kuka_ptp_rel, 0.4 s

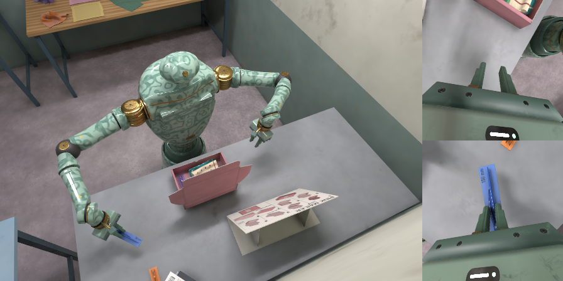R joints 106 85 -102 89 -97 77 -61, 490 -510 909, 29 23 -93, 63 -77 0, 13. L joints 94 64 -75 122 134 -109 9, 420 239 972, -2 -21 -98, -100 -8 4, 30. Torso joints 263. Base. Camera 903 -305 2039, -47 28 -84, 50 87 1

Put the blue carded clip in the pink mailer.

R: PTP_REL {A1 -0.08, A2 10.45, A3 3.01, A4 14.33, A5 -3.02, A6 4.63, A7 -4.02}
R: GRIP(10.5)
